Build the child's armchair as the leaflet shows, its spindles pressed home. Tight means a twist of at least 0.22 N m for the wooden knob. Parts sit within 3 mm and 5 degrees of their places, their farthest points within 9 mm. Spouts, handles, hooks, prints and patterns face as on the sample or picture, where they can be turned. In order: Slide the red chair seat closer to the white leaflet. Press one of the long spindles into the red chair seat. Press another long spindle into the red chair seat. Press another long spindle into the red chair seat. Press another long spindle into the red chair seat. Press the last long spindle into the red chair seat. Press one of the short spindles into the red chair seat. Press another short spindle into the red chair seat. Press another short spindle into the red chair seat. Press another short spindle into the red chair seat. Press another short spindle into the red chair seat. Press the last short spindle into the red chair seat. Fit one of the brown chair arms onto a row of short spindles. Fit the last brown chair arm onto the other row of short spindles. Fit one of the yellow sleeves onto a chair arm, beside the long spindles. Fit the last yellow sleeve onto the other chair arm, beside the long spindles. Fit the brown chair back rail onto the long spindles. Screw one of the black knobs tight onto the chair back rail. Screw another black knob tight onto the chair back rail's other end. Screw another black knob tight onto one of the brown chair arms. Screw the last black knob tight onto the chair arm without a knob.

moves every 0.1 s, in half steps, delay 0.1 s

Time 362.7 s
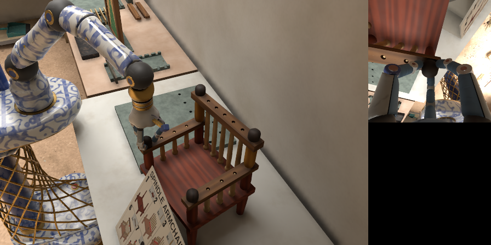C543 R468695438499600500404500471034t500475645i522511646m480515646e408616489

R497460512t500498500i502502500m497499500
R494454532t500494501i505504501m493501501
R488458559t500490501i509506501m490504501
R482464585t500485501i514508501m486507501
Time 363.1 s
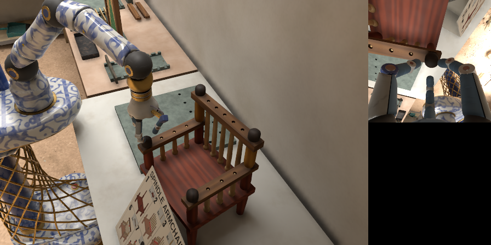C543 R467686445500600500404500472049t500467646i528516646m472517647e403610494

R479470605t500487500i512507500m488506500
R476478615
R478484619t500497500
R478488619
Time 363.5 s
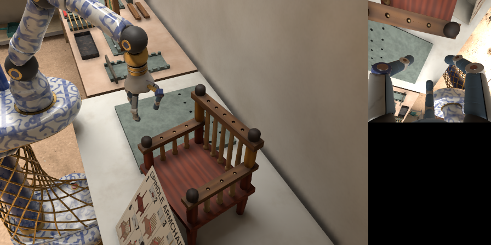C543 R462681470500600500404500472075t500454646i539523647m460522647e392600506

R478492619
R478494619
R478494617
R481496599
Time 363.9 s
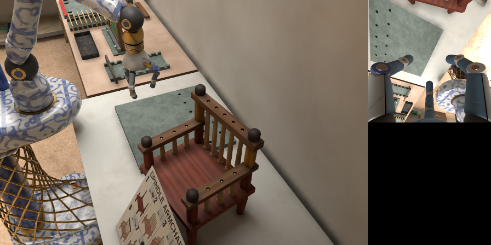C543 R458680493500600500404500472076t500454647i540523647m460523647e381595513

R485496573
R491498547
R496500526
R497500510
